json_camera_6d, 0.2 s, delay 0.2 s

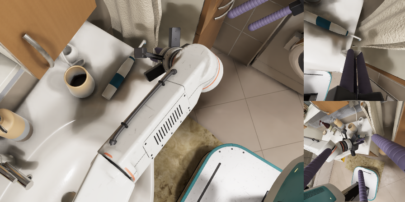R 183 -199 663, -77 32 55, -24 -95 21, 116. L 15 -126 869, -32 -24 91, 2 -97 -25, 10. Camera 912, 0 -27 -96
{"right": {"position": [0.183, -0.199, 0.663], "rotation": [-0.593, -0.032, -0.804, -0.238, -0.947, 0.214], "gripper": 0.116}, "left": {"position": [0.015, -0.126, 0.869], "rotation": [-0.946, 0.059, -0.320, 0.024, -0.968, -0.250], "gripper": 0.010}}

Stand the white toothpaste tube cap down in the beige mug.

{"right": {"position": [0.183, -0.198, 0.662], "rotation": [-0.593, -0.031, -0.805, -0.238, -0.948, 0.212], "gripper": 0.116}, "left": {"position": [0.018, -0.128, 0.833], "rotation": [-0.945, 0.060, -0.320, 0.024, -0.967, -0.252], "gripper": 0.000}}
